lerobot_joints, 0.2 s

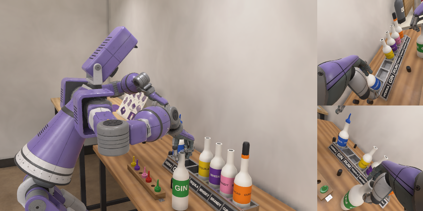R joints 121 103 -89 138 -103 57 -156, 383 -318 233, 0 0 -100, 96 27 0, 38, tips 15 20 124, 24 73 125, 6 73 125, -10 40 66. L joints 115 43 -68 127 69 -83 49, 459 46 302, 0 0 -100, -85 53 0, 52, tips 15 -13 125, 23 -80 125, 7 -80 126, -10 -40 66. Torso joints 380. Base. Camera -205 -1298 703, 43 88 -22, 90 -43 2
{"right_j1.pos": 120.7, "right_j2.pos": 102.7, "right_j3.pos": -89.1, "right_j4.pos": 138.1, "right_j5.pos": -103.0, "right_j6.pos": 56.6, "right_j7.pos": -156.3, "right_grip.pos": 40, "right_thumb_x.pos": 15.3, "right_thumb_y.pos": 19.7, "right_thumb_z.pos": 124.1, "right_index_x.pos": 23.8, "right_index_y.pos": 72.9, "right_index_z.pos": 125.3, "right_middle_x.pos": 6.1, "right_middle_y.pos": 73.3, "right_middle_z.pos": 125.4, "right_ring_x.pos": -9.8, "right_ring_y.pos": 40.0, "right_ring_z.pos": 65.9, "left_j1.pos": 114.8, "left_j2.pos": 42.9, "left_j3.pos": -68.3, "left_j4.pos": 126.6, "left_j5.pos": 69.2, "left_j6.pos": -82.8, "left_j7.pos": 49.5, "left_grip.pos": 54, "left_thumb_x.pos": 15.1, "left_thumb_y.pos": -13.3, "left_thumb_z.pos": 124.7, "left_index_x.pos": 23.4, "left_index_y.pos": -80.1, "left_index_z.pos": 125.5, "left_middle_x.pos": 6.6, "left_middle_y.pos": -80.4, "left_middle_z.pos": 125.6, "left_ring_x.pos": -10.0, "left_ring_y.pos": -40.3, "left_ring_z.pos": 66.1, "t1.pos": 380.1, "forward.pos": 0.0, "left.pos": 0.0, "turn_left.pos": 0.0}

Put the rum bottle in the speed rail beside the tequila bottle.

{"right_j1.pos": 120.2, "right_j2.pos": 102.7, "right_j3.pos": -89.5, "right_j4.pos": 138.1, "right_j5.pos": -103.6, "right_j6.pos": 56.1, "right_j7.pos": -156.0, "right_grip.pos": 33, "right_thumb_x.pos": 15.3, "right_thumb_y.pos": 22.7, "right_thumb_z.pos": 124.1, "right_index_x.pos": 23.8, "right_index_y.pos": 67.9, "right_index_z.pos": 125.3, "right_middle_x.pos": 6.1, "right_middle_y.pos": 68.3, "right_middle_z.pos": 125.4, "right_ring_x.pos": -9.8, "right_ring_y.pos": 40.0, "right_ring_z.pos": 65.9, "left_j1.pos": 114.8, "left_j2.pos": 42.9, "left_j3.pos": -68.4, "left_j4.pos": 126.6, "left_j5.pos": 69.2, "left_j6.pos": -82.7, "left_j7.pos": 49.5, "left_grip.pos": 55, "left_thumb_x.pos": 15.2, "left_thumb_y.pos": -13.3, "left_thumb_z.pos": 124.7, "left_index_x.pos": 23.4, "left_index_y.pos": -80.2, "left_index_z.pos": 125.5, "left_middle_x.pos": 6.5, "left_middle_y.pos": -81.1, "left_middle_z.pos": 125.5, "left_ring_x.pos": -10.0, "left_ring_y.pos": -40.3, "left_ring_z.pos": 66.2, "t1.pos": 380.2, "forward.pos": 0.0, "left.pos": 0.0, "turn_left.pos": 0.0}
